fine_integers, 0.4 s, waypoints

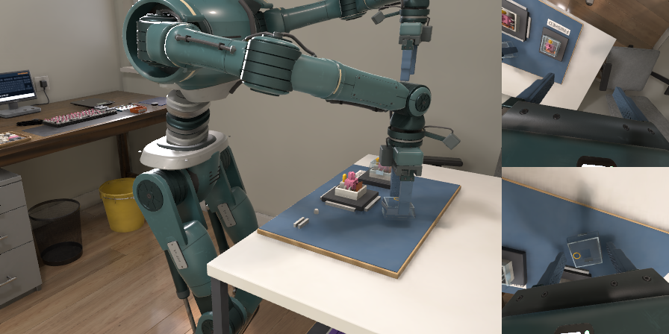R 538 -126 45, 0 0 -100, 31 -95 0, 76. L 500 186 260, 0 0 -100, 0 100 0, 110. Base. Camera 614 -1016 423, -39 85 -34, 91 41 -1
53809,-12622,4460,-31007,-4949,-77,7555,49961,18555,26037,-20,31409,-8,11000,0,0,0

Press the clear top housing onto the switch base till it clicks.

53812,-12683,2760,-31005,-4939,-71,3724,49957,18548,26041,-18,31409,-7,11000,-9,-1,0
